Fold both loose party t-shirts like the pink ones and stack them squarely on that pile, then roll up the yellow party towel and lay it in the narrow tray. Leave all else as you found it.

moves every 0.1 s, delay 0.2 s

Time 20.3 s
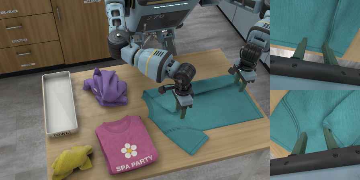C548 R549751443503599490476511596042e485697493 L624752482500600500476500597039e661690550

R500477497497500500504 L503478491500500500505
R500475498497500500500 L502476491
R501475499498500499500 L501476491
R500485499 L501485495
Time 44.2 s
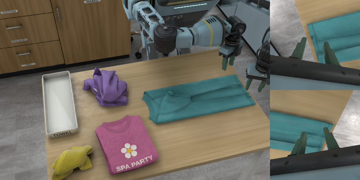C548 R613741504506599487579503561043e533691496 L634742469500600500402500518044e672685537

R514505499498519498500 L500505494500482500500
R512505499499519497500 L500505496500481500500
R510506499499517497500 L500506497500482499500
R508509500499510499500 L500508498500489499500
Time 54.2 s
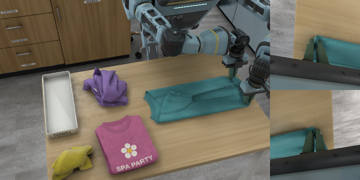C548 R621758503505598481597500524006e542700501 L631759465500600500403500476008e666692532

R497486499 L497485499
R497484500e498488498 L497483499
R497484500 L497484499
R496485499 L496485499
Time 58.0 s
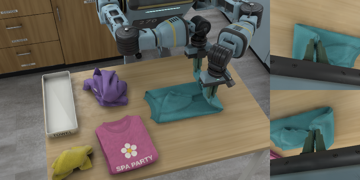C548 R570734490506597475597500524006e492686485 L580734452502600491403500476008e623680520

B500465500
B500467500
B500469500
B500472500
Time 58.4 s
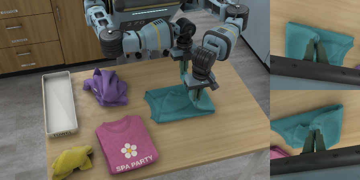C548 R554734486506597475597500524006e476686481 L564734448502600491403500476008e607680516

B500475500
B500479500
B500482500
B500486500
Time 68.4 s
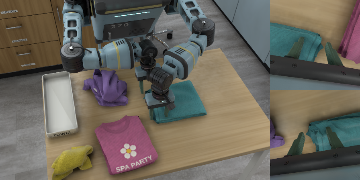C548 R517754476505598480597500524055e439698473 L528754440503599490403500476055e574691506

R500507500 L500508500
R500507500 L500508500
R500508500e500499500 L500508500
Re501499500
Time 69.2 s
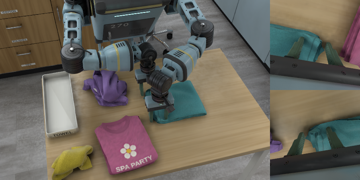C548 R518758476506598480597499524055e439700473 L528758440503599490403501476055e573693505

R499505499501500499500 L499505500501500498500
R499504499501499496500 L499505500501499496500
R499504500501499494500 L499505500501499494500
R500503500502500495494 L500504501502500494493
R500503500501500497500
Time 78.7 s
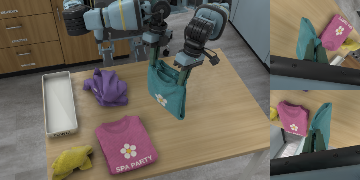C548 R518696462492594468569529567006e447659481 L545697436482596477428471437007e587666515

R485492479496486505500 L495491493495488504500
R487493480495487504500 L495493493495489504500
R488495482496489504500 L496495494496491503500
R490497485497491503500e487498500 L496497495497493503500
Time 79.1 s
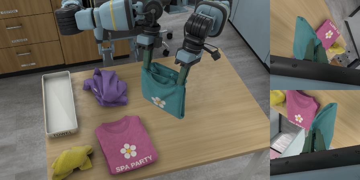C548 R511692452493592461550537578006e441658480 L543692432481592467443462427007e588664516

R495499491498494502500 L497499497498495502500
R498499497 L499500500
hold
hold
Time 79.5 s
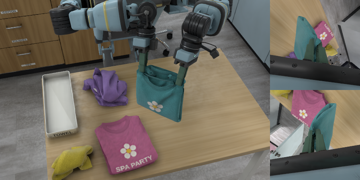C548 R508691447494590456539542582006e436658480 L541691431481590462451457424007e588664516

hold
hold
B501497501
B502493503
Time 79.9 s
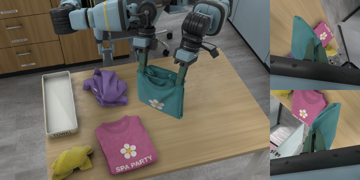C548 R508691447494590456540542582006e436658480 L542691431481590462451457424007e588664516

B504487505
B507481506
B509475508
B510471510
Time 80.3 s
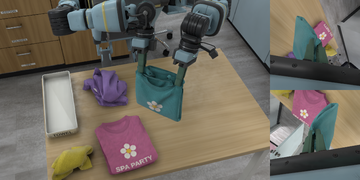C548 R506691446494590456539542582006e435658478 L540691429481590461452457423007e586664515

B511469511
B512467512
B512465512
B512465512
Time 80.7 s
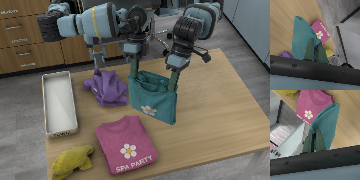C548 R499691438496590456536542583006e427658469 L533691423483590461454457422007e578664511

B512466512
B511468511
B510471510
B509475509
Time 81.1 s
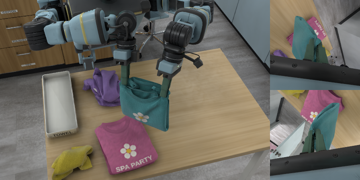C548 R490691429498590456533542584006e416658456 L525691415484590460458458420007e565664504

B507480507
B505485505
B503491503
hold
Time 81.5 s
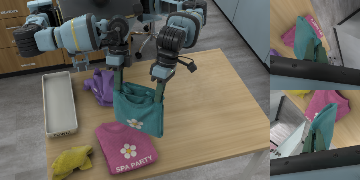C548 R486691424499590456531542585006e412658450 L521691411485590460459458419007e560664501

hold
hold
hold
hold
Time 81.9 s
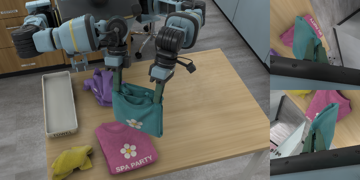C548 R486691423499590456531542585006e411658448 L521691411485590460460457419007e558664500

R499500494499498501500 L500500497499498500500
R499500488497495502500 L501500494497496500500
R499501483496494502500 L501501491496494501500
R498501480496493502500 L501501490496493501500
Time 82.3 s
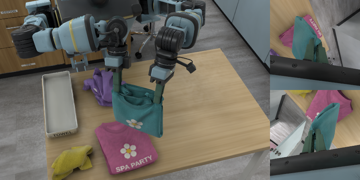C548 R485691422499589455529544585006e411658448 L521691410486590459461457419007e558664500

R498501477495492503500 L501501489495492501500
R498501475494491503500 L501501488494492500500
R499501473494490503500 L501501486493491500500
R499501472493490503500 L500501485493491500500
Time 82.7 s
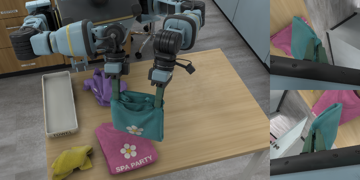C548 R484692412501586449517550585006e409659447 L521692405490587451470450418007e558664500

R499502470493490502500e493503498 L500502485493490499500
R500501469493489502500e492503498 L500502485492490499500
R500500469492489502500e493506497 L499501485492490499500
R500501470492489501500e493508496 L499501485492490498500
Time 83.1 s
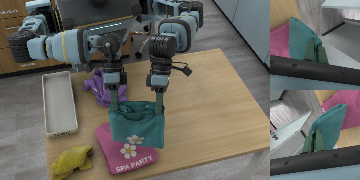C548 R484692398507580441500560580006e406661446 L522692398500580440482441421007e555664498

R500502470492490501500e493507497 L499501485493490498500
R500501470492490501500e495506497 L499500485493490498500
R502501473493490500500 L498501486494490498500
R502501474493491499500 L499501487494491497500
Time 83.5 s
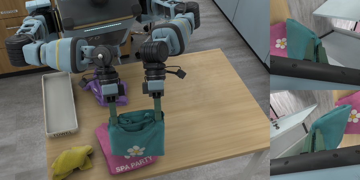C548 R484693385515573433487568572006e403665444 L521693391511573433492433426007e550664496

R501501477494492499500 L499501488495492497500
R501500479495493500500 L499501489495493497500
R501500483495494500500 L498501491496494498500
R502501487496495500500 L499501493497495498500
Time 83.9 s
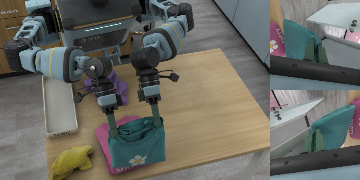C548 R485693374524567430479574564006e402668443 L520693386523567429498428431007e544664493

R501500492 L499500497498497499500
hold
R500499501499500499500
L500500500
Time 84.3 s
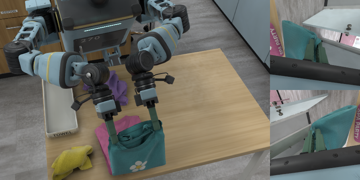C548 R485694370527565429476576560006e402670443 L520694384527564428500425433007e541665491

hold
hold
hold
R500500500
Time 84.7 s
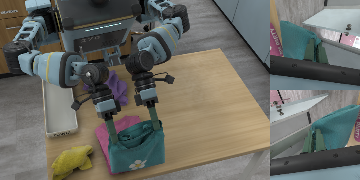C548 R485694371527564428477577560006e401670443 L520694384527564428500425433007e541665491

hold
hold
hold
hold
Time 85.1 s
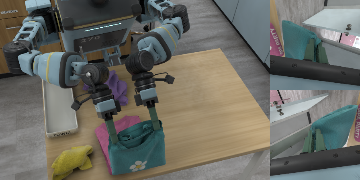C548 R485694371527564428477577560006e401670442 L520694384527564428500425433007e541665491

hold
hold
hold
hold
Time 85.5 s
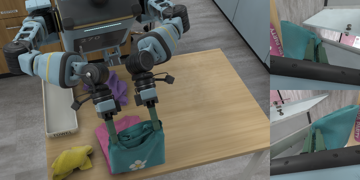C548 R485694371527564428477577560006e401670442 L520694384527564428500425433007e541665491

hold
hold
hold
hold
hold
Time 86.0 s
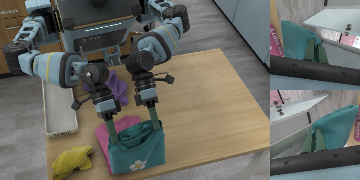C548 R485694371527564428477577560006e401670442 L520694384527564428500425433007e541665491

R500504501 L500504500
R499508501 L499508501
R498511501 L499511502
R498512503 L498512503
R497512506501500501500e494501500 L497512505
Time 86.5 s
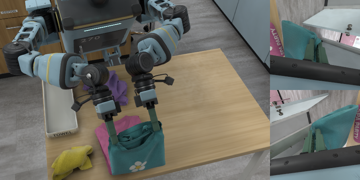C548 R485696371527564428477577560006e400671442 L520696384527564428500426433007e541666491

R496511508e493500500 L497511508501500500500
R496510511501500500500e491500500 L496510512
R494512514e488501500 L495510514502500501500
R494512516502500501500e489502500 L494512516
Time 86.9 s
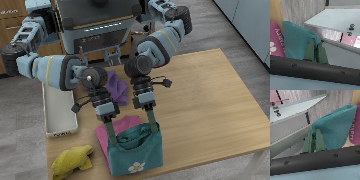C548 R483702374527565429477576561006e397672442 L518702388527565429500426433007e544667492

R493513517 L493513517502500501500
R493515519502500501500 L493515518502500501500
R492517520503500501500 L493518520503500501500
R492519521504500502500 L492519522503500501500
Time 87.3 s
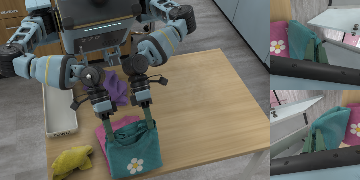C548 R481706381526567430476575562006e393673442 L516706394526567430500428431007e547667493

R491521523504500502500 L491521523504499501500e505499503
R491522524503499501500 L492522523504499502500
R491522523503499501500 L491521523504500502500
R491522522504500502500 L492521523504500501500
